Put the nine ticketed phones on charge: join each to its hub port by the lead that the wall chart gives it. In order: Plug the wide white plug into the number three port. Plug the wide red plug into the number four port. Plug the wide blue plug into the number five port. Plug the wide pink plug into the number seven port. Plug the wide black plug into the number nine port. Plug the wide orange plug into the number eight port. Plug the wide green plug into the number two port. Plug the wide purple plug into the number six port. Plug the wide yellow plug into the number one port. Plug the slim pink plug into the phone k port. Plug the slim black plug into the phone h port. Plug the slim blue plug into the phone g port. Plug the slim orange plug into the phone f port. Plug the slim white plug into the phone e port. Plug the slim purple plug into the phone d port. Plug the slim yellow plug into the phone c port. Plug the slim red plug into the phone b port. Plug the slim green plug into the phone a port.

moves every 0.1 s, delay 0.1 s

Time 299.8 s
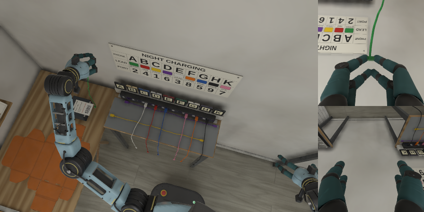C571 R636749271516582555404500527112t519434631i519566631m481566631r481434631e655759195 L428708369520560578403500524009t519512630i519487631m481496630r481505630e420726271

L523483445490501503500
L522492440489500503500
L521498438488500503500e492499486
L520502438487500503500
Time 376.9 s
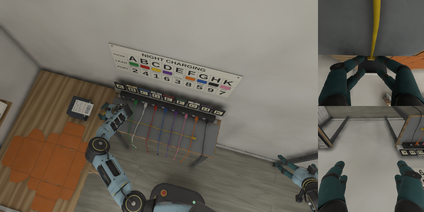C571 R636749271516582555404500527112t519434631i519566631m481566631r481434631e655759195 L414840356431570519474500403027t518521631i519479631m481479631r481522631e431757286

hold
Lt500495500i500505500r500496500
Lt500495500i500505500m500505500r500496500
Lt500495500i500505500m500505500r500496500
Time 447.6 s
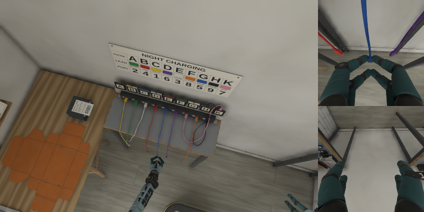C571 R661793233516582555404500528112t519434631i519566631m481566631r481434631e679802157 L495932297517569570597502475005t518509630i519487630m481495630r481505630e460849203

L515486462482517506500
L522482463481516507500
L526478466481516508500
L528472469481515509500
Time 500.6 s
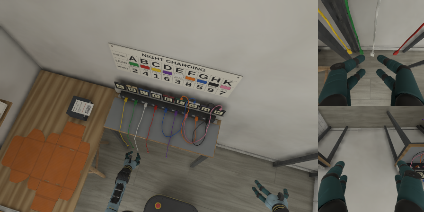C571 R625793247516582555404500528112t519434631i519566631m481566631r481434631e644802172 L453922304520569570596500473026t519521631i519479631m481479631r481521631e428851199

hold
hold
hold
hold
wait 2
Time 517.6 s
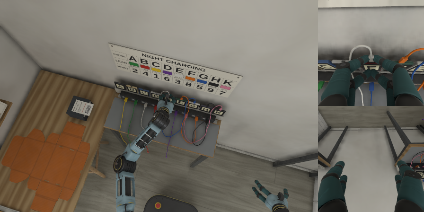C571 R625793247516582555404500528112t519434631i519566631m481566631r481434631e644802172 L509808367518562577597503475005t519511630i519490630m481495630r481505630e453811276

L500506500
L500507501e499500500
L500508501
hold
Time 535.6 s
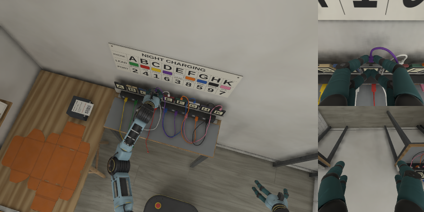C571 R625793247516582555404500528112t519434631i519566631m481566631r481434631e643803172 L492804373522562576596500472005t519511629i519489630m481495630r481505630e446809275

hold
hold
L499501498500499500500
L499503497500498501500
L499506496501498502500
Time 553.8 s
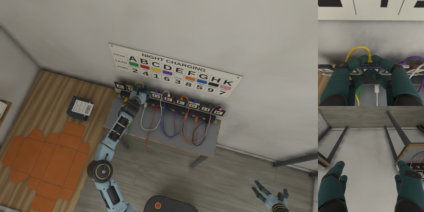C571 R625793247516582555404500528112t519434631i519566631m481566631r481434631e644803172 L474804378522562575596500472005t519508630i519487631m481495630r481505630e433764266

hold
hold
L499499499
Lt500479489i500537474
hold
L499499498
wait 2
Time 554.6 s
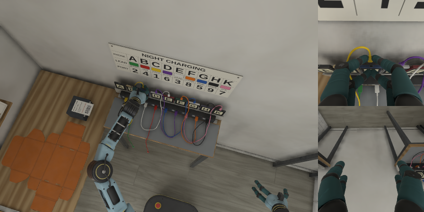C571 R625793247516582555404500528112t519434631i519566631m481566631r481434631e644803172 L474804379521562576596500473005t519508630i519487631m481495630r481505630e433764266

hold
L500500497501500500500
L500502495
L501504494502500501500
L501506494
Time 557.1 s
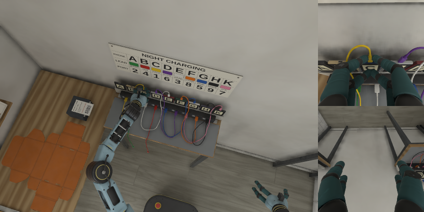C571 R625793247516582555404500528112t519434631i519566631m481566631r481434631e644803172 L475809377521560577596502473005t519509630i519487630m481495630r481505630e432764266

hold
Lt500484492i500529482m500524484r500476484
Lt500494498i500511496m500509496r500491496
Lt500501500i500499500m500499500r500501500
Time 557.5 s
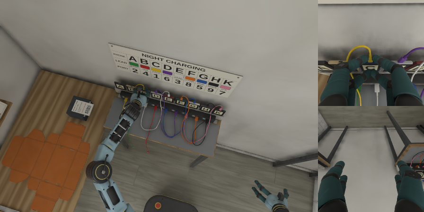C571 R625793247516582555404500528112t519434631i519566631m481566631r481434631e644803172 L475809377521560577596501473006t519509631i519487630m481495630r481505630e432764266

Lt500503500i500497500m500497500r500503500
Lt500505500i500495500m500495500r500505500
Lt500511500i500489500m500488500r500512500
Li500489500m500488501r500512501
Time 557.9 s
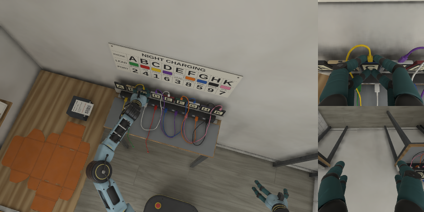C571 R625793247516582555404500528112t519434631i519566631m481566631r481434631e644803172 L475809377521561577596502473014t519513631i519483631m481491630r481509630e432764266

Li500495500m500490501r500510501
Lt500502500i500501500
Lm500497500r500503500
Li500503500
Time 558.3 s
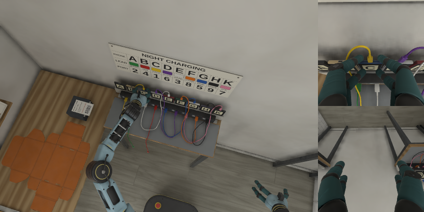C571 R625793247516582555404500528112t519434631i519566631m481566631r481434631e644803172 L475809377521561577596502473029t519521631i519477631m481480631r481520631e432764266

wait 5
L499499495
L498498491
L495496482
L492495474
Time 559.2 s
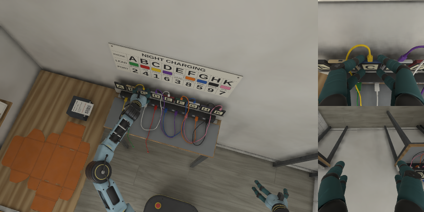C571 R625793248516582555404500528112t519434631i519566631m481566631r481434631e644803172 L475809376521561577596502473026t519521631i519479631m481479631r481521631e431763265

L488493462
L487492453499500500500
L488492444497500501500
L490493439494500501500
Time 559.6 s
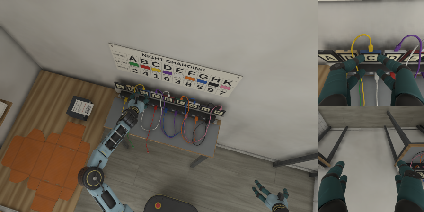C571 R625793247516582555404500528112t519434631i519566631m481566631r481434631e644803172 L471807366521560577596502473026t519521631i519479631m481479631r481521631e424760257

L494494435490500502500
L497495433486500503500
L501496432482500504500
L502499432480500505500
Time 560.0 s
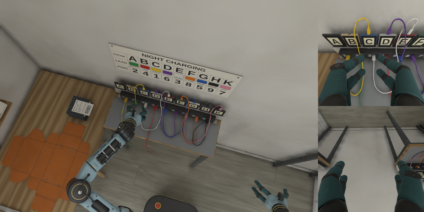C571 R625793247516582555404500528112t519434631i519566631m481566631r481434631e644803172 L469805347519566572596501473026t519521631i519479631m481479631r481521631e412761246

L502506433480500505500
L502515436481501505500
L501527440483501504500
L500537444485500504500
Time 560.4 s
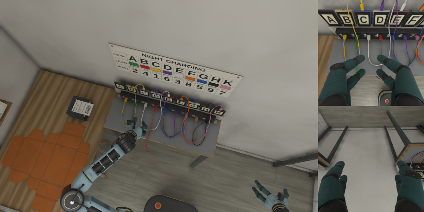C571 R625793247516582555404500528112t519434631i519566631m481566631r481434631e644803172 L469806326516580558596501473026t519521631i519479631m481479631r481521631e407762239

L499545447486500504500
L499549448487500503500
L499551450488500503500e488527494
L500553452489500503500
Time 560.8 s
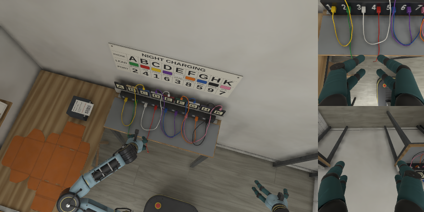C571 R625793247516582555404500528112t519434631i519566631m481566631r481434631e644803172 L469819309513588546596500473026t519521631i519479631m481479631r481521631e402770235

L500556458491500503500
L501559466
L501563476498500500500
L501566484501500499500
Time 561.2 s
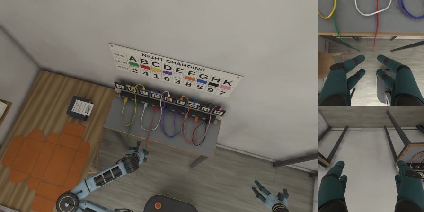C571 R625793247516582555404500528112t519434631i519566631m481566631r481434631e644803172 L469837295510592537596501473026t519521631i519479631m481479631r481521631e400777234

L502568489503500499500
L502569493505500498500
L502570495506500498500
L502570496507500498500
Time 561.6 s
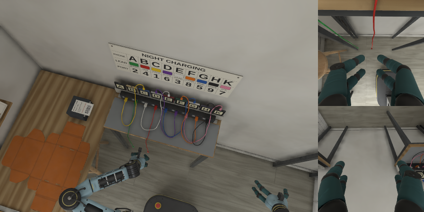C571 R625793247516582555404500528112t519434631i519566631m481566631r481434631e644803172 L470859292511591539596500473026t519521631i519479631m481479631r481521631e399787236

L503571498508500498500
L503570501509500498500
L503570505511500497500
L503569507512500497500
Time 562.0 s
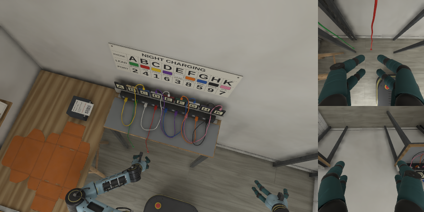C571 R625793247516582555404500528112t519434631i519566631m481566631r481434631e644803172 L471881292513588546596500473026t519521631i519479631m481479631r481521631e399807233

L503569509513500497500
L504568511514500497500e526563467
L504566513514501498500e534563463
L503563514513501499500e540560463
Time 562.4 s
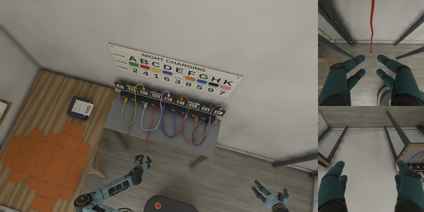C571 R625793247516582555404500528112t519434631i519566631m481566631r481434631e644802172 L472902296517581557596499473026t519521631i519479631m481479631r481521631e405827226

L503557513511501500500
L502550513509501501500
L502538510507500501500e536532483
L501527508505500501500e529523486
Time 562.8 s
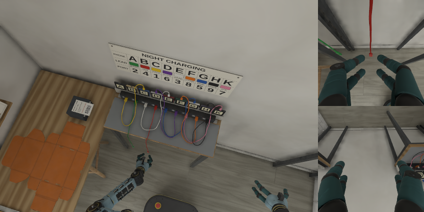C571 R625793247516582555404500528112t519434631i519566631m481566631r481434631e644802172 L474921300518573566596502471026t519521631i519479631m481479631r481521631e417844217

L500516504e519514490
Le510507495
hold
hold
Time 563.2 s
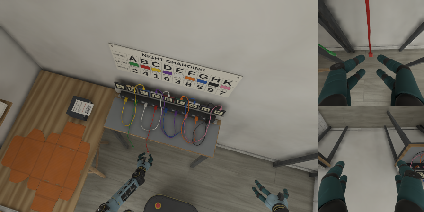C571 R625793247516582555404500528112t519434631i519566631m481566631r481434631e644802172 L474928302518570569596504471026t519521631i519479631m481479631r481521631e424849213

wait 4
L500500500
hold
hold
L500502502502500499500
L500505505503501498500
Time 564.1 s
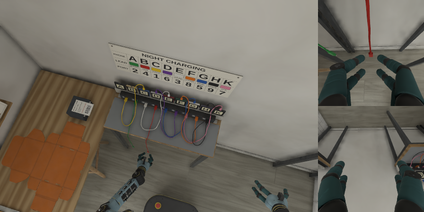C571 R625793247516582555404500528112t519434631i519566631m481566631r481434631e644802172 L474928303518570569596504471026t519521631i519479631m481479631r481521631e424850213

L501510508504501497500
L502514511505502496500
L502515511505502495500
L502513510505502495500
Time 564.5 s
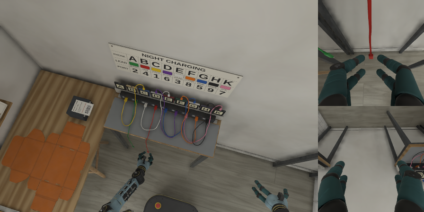C571 R625793247516582555404500528112t519434631i519566631m481566631r481434631e644802172 L475931305520567572596503471026t519521631i519479631m481479631r481521631e428852213

L501509506
L501505503
hold
hold
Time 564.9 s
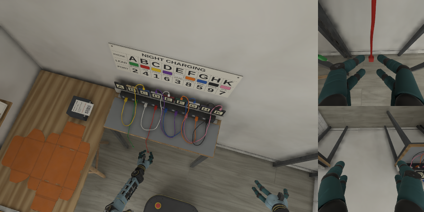C571 R625793247516582555404500528112t519434631i519566631m481566631r481434631e644802172 L475934308524563574595500469026t519521631i519479631m481479631r481521631e433854213

L500500500
hold
Lt500495500i500504500m500505500r500495500
hold
Li500504500
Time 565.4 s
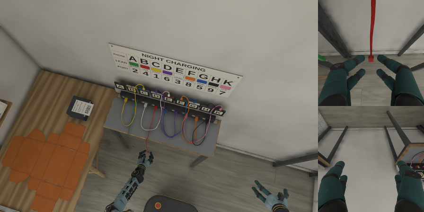C571 R625793247516582555404500528112t519434631i519566631m481566631r481434631e644802172 L475934308524563574595500469025t519520631i519479631m481480631r481520631e433855213

Lt499495500i500504500m500505500r500495500
Lt499495500i500504500m500505500r500495500
Li500504500
Lt500495500i500504500m500505500r500495500
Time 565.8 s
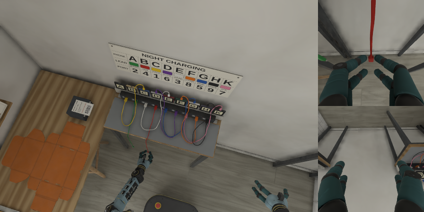C571 R625793247516582555404500528112t519434631i519566631m481566631r481434631e644802172 L475934308524563574595500469014t518514631i519484631m481486631r481514631e433855213

Lt500495500i500504500m500505500r500495500
Lt501500500i500499500
Lt500501500m500505500r500495500
Lm500505500r500495500
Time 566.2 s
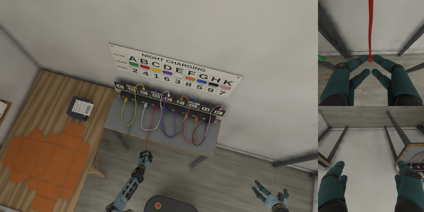C571 R625793247516582555404500528112t519434631i519566631m481566631r481434631e644802172 L475934308524563574595500469009t518511632i519485632m481491631r481509631e433855213

Lt500494498i500508498m500505498r500494498
Lt500485493i500522490m500518489r500482489
Lt500477487i500533481m500530479r500471479
Lt500476486i500536477m500532476r500468476
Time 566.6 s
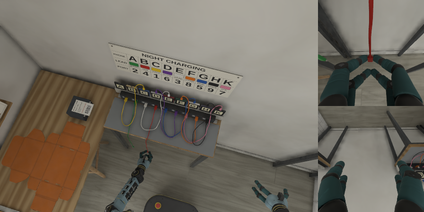C571 R625793247516582555404500528112t519434631i519566631m481566631r481434631e644802172 L475934308524563574595500469007t519510631i519487631m481494631r481506631e433855213

Lr500469477
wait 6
L497499497499499500500
L493498493497498501500
L487495486494495502500e484492495
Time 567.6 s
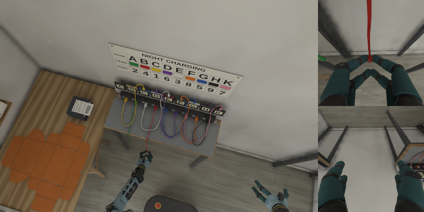C571 R625793247516582555404500528112t519434631i519566631m481566631r481434631e644802172 L475934308524563574595500469005t518508630i519487631m481495630r481505630e433855213

L481493480490493503500e476487494
L474490475486490503500e468481497
L467488474483489503500
L461484477481487503500
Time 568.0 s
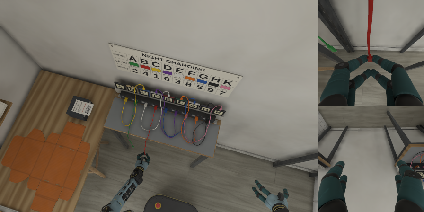C571 R625793247516582555404500528112t519434631i519566631m481566631r481434631e644803172 L471933304519568571597500475005t518508630i519487631m481495630r481505630e426851211

L457481482480486503500
L455478487480486502500
L454473492480486502500t500478488i500536476
L456466494481487501500
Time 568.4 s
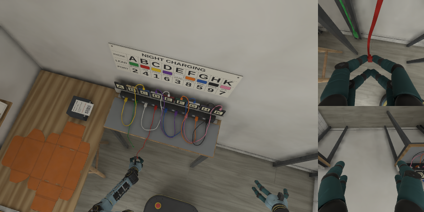C571 R625793247516582555404500528112t519434631i519566631m481566631r481434631e644802172 L457927296506583555600499491005t518508630i519487631m481495630r481505630e414842214

L459458496481487501500e468452524
L463450496482489500500
L467442497482490499500
L472436498484491499500
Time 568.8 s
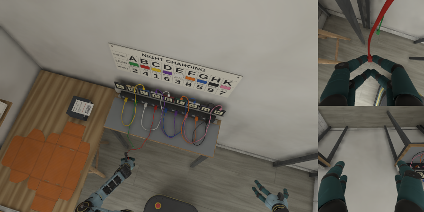C571 R625793247516582555404500528112t519434631i519566631m481566631r481434631e644803172 L443916294499592538600500505005t518509630i519487631m481495630r481505630e404827220

L479433499486492499500e482441515
L486431500489495499500e489467496
L491430500491496499500
L493428500495498500500
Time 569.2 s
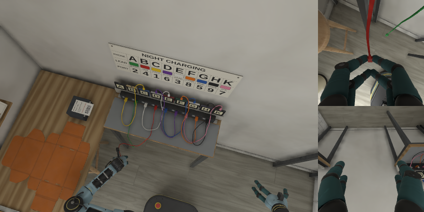C571 R625793248516582555404500528112t519434631i519566631m481566631r481434631e644803172 L435898294497597525599500513005t518508630i519487631m481495630r481505630e397809224

L495428501
L497428502500500501500
L498429503501500501500e499500495
L500429506504501501500
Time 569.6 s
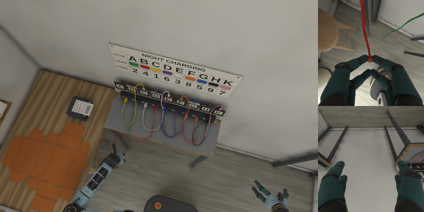C571 R625793247516582555404500528112t519434631i519566631m481566631r481434631e644803172 L434873294497598519599500515005t518508630i519487631m481495630r481505630e396811218

L501430510506502501500
L502432515510505501500
L503434520513507501500
L505436526516510500500
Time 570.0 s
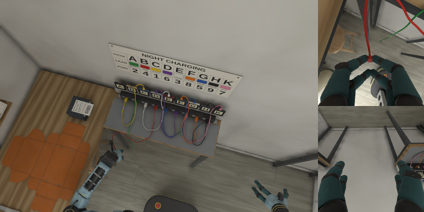C571 R625793247516582555404500528112t519434631i519566631m481566631r481434631e644803172 L434854296497597524599500514005t518508630i519487631m481495630r481505630e396811219

L505437530519511500500
L506438533521512500500e500489513
L507440535522512500500e499486512
L508444538522512500500t500479489i500536475
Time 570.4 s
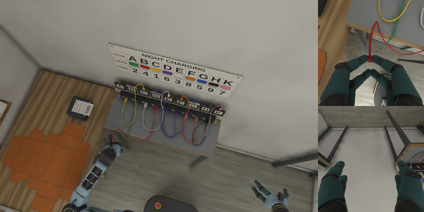C571 R625793247516582555404500528112t519434631i519566631m481566631r481434631e644803172 L436832306501591542600498501005t518508630i519487631m481495630r481505630e397808223

L509449542522511499500
L511456547523511498500
L512462552523511497500
L513468555523510496500
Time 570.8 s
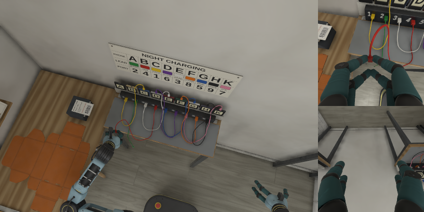C571 R625793247516582555404500528112t519434631i519566631m481566631r481434631e644803172 L439815320508579561599499488005t518509630i519487630m481495630r481505630e396803227

L513471558522509496500
L514475559520508497500
L515480561516507497500
L515486562511505498500
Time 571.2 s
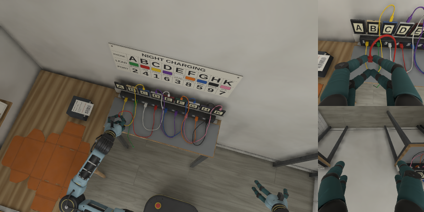C571 R625793247516582555404500528112t519434631i519566631m481566631r481434631e644803172 L444805338518563576597499477005t518509630i519488630m481495630r481505630e398794234

L516490563e527451542
L516493563503501500500e535455546
L517496562500500500500
L516499559499500501500
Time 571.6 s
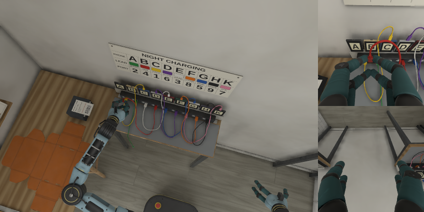C571 R625793247516582555404500528112t519434631i519566631m481566631r481434631e644803172 L449802358523557579596500473005t518509630i519488630m481495630r481505630e405779246

L516501554498500501500
L513503545498500501500
L511503536498499501500
L508503526498499501500e534499524
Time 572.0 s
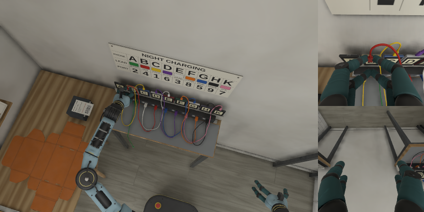C571 R625793248516582555404500528112t519434631i519566631m481566631r481434631e643803172 L454803376522560577596500472005t518509630i519488630m481495630r481505630e419772260

L505502517e525500517
L502501510e516500510
hold
hold
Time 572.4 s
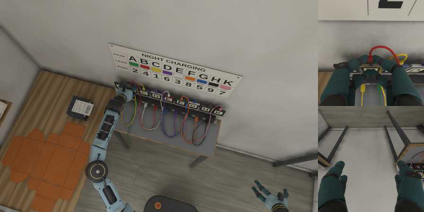C571 R625793247516582555404500528112t519434631i519566631m481566631r481434631e644803172 L457804383522562576596500472005t518509630i519488630m481495630r481505630e428771266

hold
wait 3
L500499498
L500498497
hold
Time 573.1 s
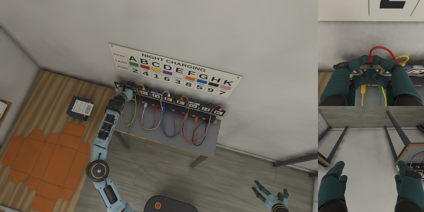C571 R625793247516582555404500528112t519434631i519566631m481566631r481434631e644803172 L457804384521561576596500473005t518509630i519488630m481495630r481505630e429771267

hold
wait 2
L500501498
L501503497
L501506496
